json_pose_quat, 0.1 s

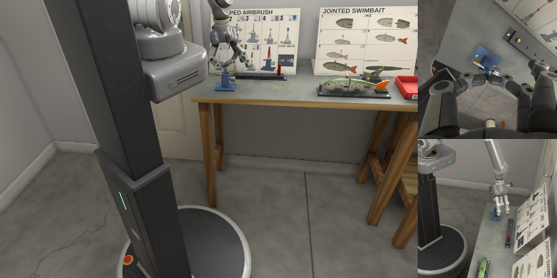R 513 210 927, 3 -2 -100, 91 -41 4, 3, tips 0 -15 158, 30 94 176, 0 12 160, -30 94 177. Base. Camera -343 -645 1471, 51 60 -62, 73 -68 -7
{"arm": {"position": [0.513, 0.210, 0.927], "rotation": [0.016, 0.840, 0.542, 0.010], "gripper": 0.003, "thumb": [0.000, -0.015, 0.158], "index": [0.030, 0.094, 0.176], "middle": [0.000, 0.012, 0.160], "ring": [-0.030, 0.094, 0.177]}, "base": [0.000, 0.000, 0.000]}

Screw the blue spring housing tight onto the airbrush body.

{"arm": {"position": [0.512, 0.209, 0.926], "rotation": [0.018, 0.938, 0.347, 0.006], "gripper": 0.000, "thumb": [0.000, 0.000, 0.148], "middle": [0.000, -0.012, 0.143]}}
